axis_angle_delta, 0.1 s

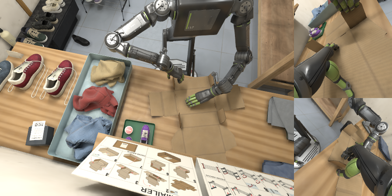R 308 -139 90, 5 -8 -100, 6 100 -8, 45, tips 15 17 124, 21 77 126, 4 77 125, -13 78 122, -27 79 109. L 437 25 -2, 0 0 -100, -17 98 0, 96, tips 15 36 106, 21 -130 107, 4 -132 107, -12 -131 104, -30 -124 84. Base. Camera 802 -332 1078, -34 1 -94, 6 100 -1

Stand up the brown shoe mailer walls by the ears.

right position: 0.0 0.0 -0.1; rotation: 0.59 0.81 0.06 0.1; thumb: 0.0 0.0 0.0; index: 0.0 0.0 0.0; middle: 0.0 0.0 0.0; ring: 0.0 -0.2 0.0; little: 0.0 -0.1 0.0
left position: -0.2 0.2 -0.7; rotation: 0.91 0.42 0.04 2.2; thumb: 0.0 0.0 0.0; index: 0.0 0.1 0.0; middle: -0.1 0.4 0.4; ring: 0.0 0.0 0.0; little: 0.0 -0.1 -0.1
base: 0.0 0.0 0.0
